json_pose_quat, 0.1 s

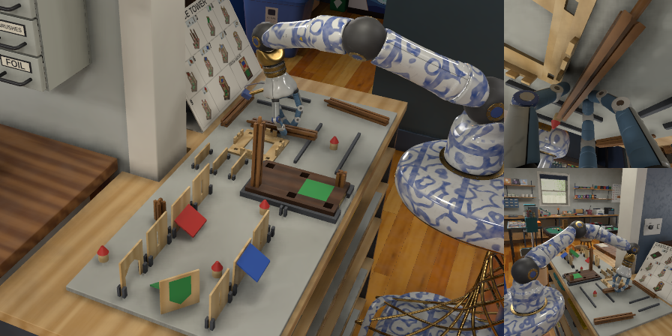R 544 -10 36, -32 0 -95, -2 -100 1, 22, tips 0 -39 146, 7 4 147, -8 5 147. Base. Camera 37 1525 991, 30 -77 -57, -92 -40 4
{"arm": {"position": [0.544, -0.010, 0.036], "rotation": [0.003, 0.986, -0.012, -0.164], "gripper": 0.022, "thumb": [0.000, -0.039, 0.146], "index": [0.007, 0.004, 0.147], "middle": [-0.008, 0.005, 0.147]}, "base": [0.000, 0.000, 0.000]}

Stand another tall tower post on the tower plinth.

{"arm": {"position": [0.544, -0.008, 0.036], "gripper": 0.003, "thumb": [0.000, -0.034, 0.146], "index": [0.004, 0.002, 0.146], "middle": [-0.004, 0.002, 0.146]}}
